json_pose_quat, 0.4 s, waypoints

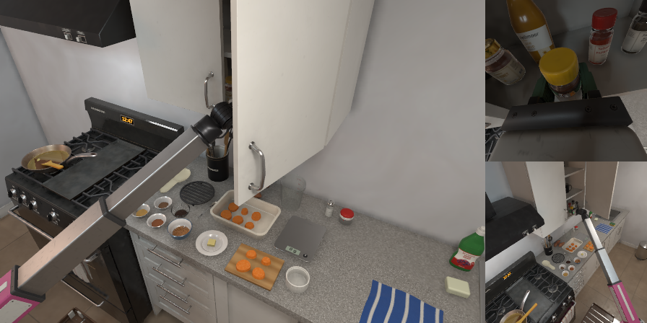R 1002 -547 591, 98 -9 -17, -9 -100 -1, 42. Camera 63 -1042 1098, 70 41 -58, 50 -86 0
{"arm": {"position": [1.002, -0.547, 0.591], "rotation": [0.026, 0.765, -0.035, 0.643], "gripper": 0.042}}

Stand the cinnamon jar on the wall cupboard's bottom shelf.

{"arm": {"position": [1.053, -0.548, 0.590], "gripper": 0.032}}
